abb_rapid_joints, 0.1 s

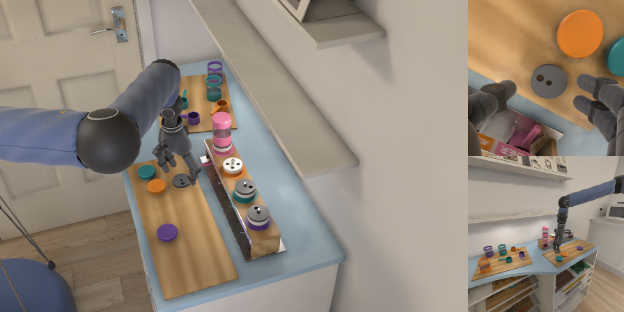R joints 106 48 -116 114 -69 2 41, 705 -275 58, 6 4 -100, -40 92 2, 74, tips 0 -49 176, 15 48 178, -15 48 178. Torso joints 639. Camera 363 -1403 1152, 31 68 -66, 90 -43 -1
MoveAbsJ [106.4,48.0,-116.4,114.4,-69.4,2.0,41.3], vmax, fine, tool0;
g_MoveTo 74.5;
Set_thumb [0.0,-49.2,176.2];
Set_index [15.2,47.8,178.0];
Set_middle [-15.2,47.7,177.7];
Set_torso [638.8];

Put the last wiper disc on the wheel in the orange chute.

MoveAbsJ [104.7,47.7,-116.4,113.8,-68.3,0.7,41.0], vmax, fine, tool0;
g_MoveTo 64.7;
Set_thumb [0.0,-43.2,169.7];
Set_index [15.2,43.3,173.5];
Set_middle [-15.2,41.7,171.3];
